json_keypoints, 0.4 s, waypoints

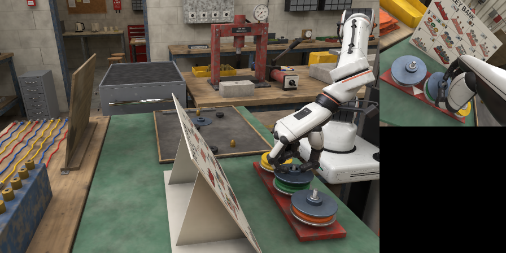R 483 432 73, 0 -1 -100, 100 -4 0, 15, tips 24 41 154, 24 92 155, 9 64 89, -14 60 79, -31 59 72. Base. Camera 854 1090 501, -12 -92 -37, -99 14 -3
{"arm": {"points": [483.5, 432.8, 193.5, 465.9, 432.9, 73.5, 501.0, 431.5, 73.5], "thumb": [24.1, 41.4, 154.0], "index": [24.5, 92.2, 155.2], "middle": [8.9, 63.5, 89.0], "ring": [-14.2, 60.4, 79.5], "little": [-30.9, 59.0, 72.4]}, "base": [0.0, 0.0, 0.000]}

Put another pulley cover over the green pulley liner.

{"arm": {"points": [483.6, 432.7, 182.7, 473.3, 432.5, 62.7, 493.8, 431.7, 62.7], "thumb": [25.0, 49.2, 151.4], "index": [25.6, 84.2, 152.3], "middle": [8.9, 62.7, 89.5], "ring": [-14.4, 60.8, 78.8], "little": [-30.3, 58.9, 72.5]}, "base": [0.1, -0.1, 0.000]}
